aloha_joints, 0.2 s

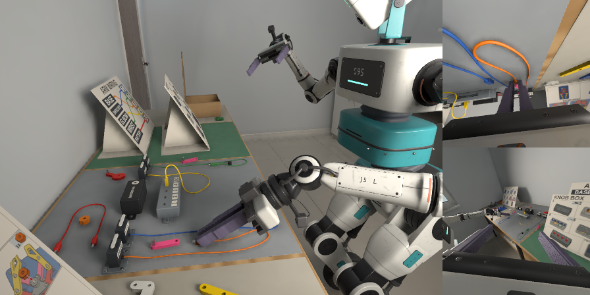R joints -15 58 68 117 -52 90 -6, 334 -352 302, 55 76 -33, 67 -65 -37, 128. L joints 49 55 -60 100 28 -44 -131, 658 286 17, 83 -10 -55, 13 99 0, 12. Torso joints 267. Base. Camera 684 789 419, -13 -92 -36, -99 16 -4
[0.852, 0.967, -1.043, 1.748, 0.489, -0.763, -2.282, 0.09, -0.266, 1.009, 1.190, 2.047, -0.902, 1.571, -0.112, 1.00, 0.267, 0.000, 0.000, 0.000]

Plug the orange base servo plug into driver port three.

[0.868, 0.974, -1.042, 1.760, 0.508, -0.778, -2.290, 0.00, -0.266, 1.009, 1.191, 2.047, -0.902, 1.572, -0.112, 1.00, 0.267, 0.000, 0.000, 0.000]
